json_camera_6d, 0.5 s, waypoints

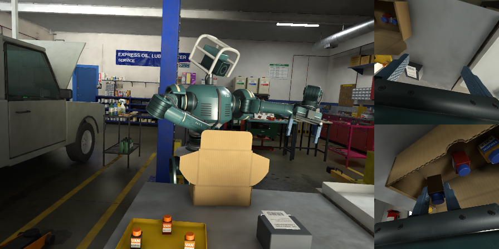R 82 230 1094, -16 92 -36, 97 8 -22, 29. L 498 54 1087, -29 95 -13, 96 28 -3, 110. Base. Camera 1243, 5 -99 -12
{"right": {"position": [0.082, 0.230, 1.094], "rotation": [0.172, 0.380, 0.909, 0.972, 0.082, -0.218], "gripper": 0.029}, "left": {"position": [0.498, 0.054, 1.087], "rotation": [-0.011, 0.133, 0.991, 0.958, 0.285, -0.028], "gripper": 0.110}, "base": [0.000, 0.000, 0.000]}

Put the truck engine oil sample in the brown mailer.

{"right": {"position": [0.079, 0.284, 1.100], "rotation": [0.182, 0.381, 0.907, 0.971, 0.073, -0.226], "gripper": 0.041}, "left": {"position": [0.498, 0.053, 1.087], "rotation": [-0.011, 0.133, 0.991, 0.958, 0.285, -0.028], "gripper": 0.110}, "base": [0.000, 0.000, 0.000]}
